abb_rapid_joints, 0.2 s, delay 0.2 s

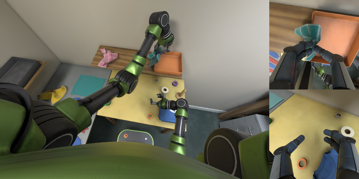R joints 11 -17 110 59 -95 30, 441 -118 171, 61 43 -67, 57 -82 0, 52, tips 0 -35 145, 12 34 146, -12 34 146. L joints -25 51 73 30 -100 124, 671 -98 436, 12 7 -99, 0 -100 -7, 0, tips 0 6 142, 12 -10 145, -12 -10 144. Torso joints 751. Base. Camera 97 7 957, 45 6 -89, 13 -99 0
T_ROB_R: MoveAbsJ [10.6,-17.3,109.9,59.2,-94.8,29.9], vmax, fine, tool0;
T_ROB_R: g_MoveTo 51.9;
T_ROB_R: Set_thumb [0.0,-35.0,145.2];
T_ROB_R: Set_index [11.5,33.6,146.3];
T_ROB_R: Set_middle [-11.5,34.3,146.2];
T_ROB_L: MoveAbsJ [-25.1,50.6,73.4,30.1,-99.7,123.8], vmax, fine, tool0;
T_ROB_L: g_MoveTo 0.0;
T_ROB_L: Set_thumb [0.0,6.4,141.6];
T_ROB_L: Set_index [11.5,-10.4,145.2];
T_ROB_L: Set_middle [-11.5,-9.8,144.5];
Set_torso [750.6];
Set_base [0.0,0.0,0.0];

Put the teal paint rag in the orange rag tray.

T_ROB_R: g_MoveTo 52.2;
T_ROB_R: Set_thumb [0.0,-34.7,145.2];
T_ROB_R: Set_index [11.5,33.7,146.2];
T_ROB_R: Set_middle [-11.5,34.4,146.1];
T_ROB_L: MoveAbsJ [-26.7,51.8,70.3,28.7,-98.0,124.1], vmax, fine, tool0;
T_ROB_L: Set_thumb [0.0,-6.8,135.1];
T_ROB_L: Set_index [11.5,3.2,139.4];
T_ROB_L: Set_middle [-11.5,3.7,138.5];
